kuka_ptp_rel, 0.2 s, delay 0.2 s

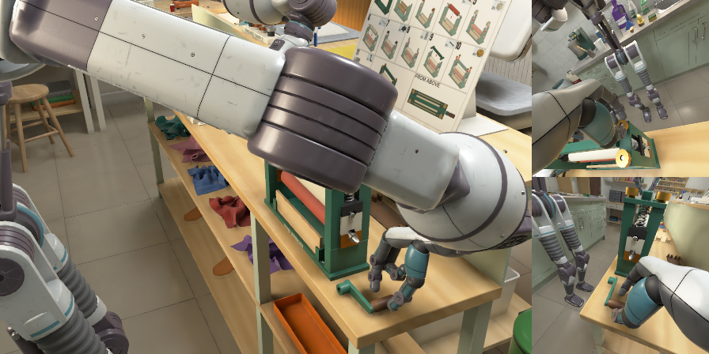R joints 82 54 -110 72 136 -72 -86, 542 -378 32, -40 0 -92, -3 100 1, 18, tips 21 31 153, 23 85 155, 8 54 93. L joints 86 35 -88 102 116 -91 -97, 503 48 240, 1 -1 -100, 96 29 1, 11, tips 19 -45 151, 34 -76 153, 8 -76 153. Torso joints 560. Base. Camera 77 -1002 672, 32 82 -47, 92 -38 -4

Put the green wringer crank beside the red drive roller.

R: PTP_REL {A1 -0.56, A2 -0.30, A3 0.22, A4 -0.57, A5 0.00, A6 0.08, A7 -0.36}
R: GRIP(10.6)
R: SET_thumb({thumb_x -0.1, thumb_y 2.1, thumb_z 0.3})
R: SET_index({index_x 0.5, index_y -2.5, index_z 0.7})
R: SET_middle({middle_x 1.0, middle_y 0.0, middle_z 0.9})
L: PTP_REL {A1 0.00, A2 -0.07, A3 -0.01, A4 -0.01, A5 -0.06, A6 -0.16, A7 -0.12}
L: GRIP(0.0)
L: SET_thumb({thumb_x 4.1, thumb_y 1.2, thumb_z 0.7})
L: SET_middle({middle_x -0.4, middle_y -1.0, middle_z 0.1})
